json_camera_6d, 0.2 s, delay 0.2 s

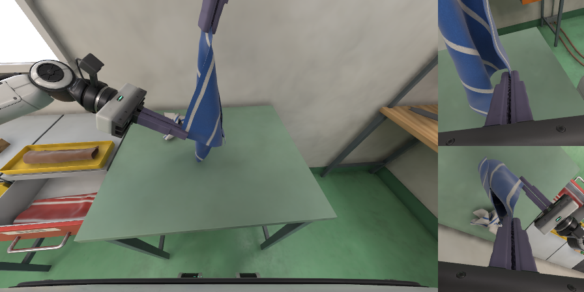R -18 -211 249, -36 56 75, -80 22 -55, 2. L -94 -34 384, 86 36 36, -5 76 -65, 2. Base. Head 0 48. Camera 1313, 0 -67 -74
{"right": {"position": [-0.018, -0.211, 0.249], "rotation": [0.475, 0.799, -0.369, -0.802, 0.220, -0.555], "gripper": 0.002}, "left": {"position": [-0.094, -0.034, 0.384], "rotation": [0.506, -0.545, -0.669, -0.045, 0.757, -0.652], "gripper": 0.002}, "base": [0.000, 0.000, 0.000], "head": [-0.001, 0.839]}

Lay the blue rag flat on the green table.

{"right": {"position": [-0.023, -0.197, 0.239], "rotation": [0.283, 0.814, -0.507, -0.875, 0.002, -0.484], "gripper": 0.000}, "left": {"position": [-0.135, -0.034, 0.358], "rotation": [0.622, -0.485, -0.614, -0.014, 0.778, -0.629], "gripper": 0.000}, "base": [0.000, 0.000, 0.000], "head": [-0.001, 0.840]}
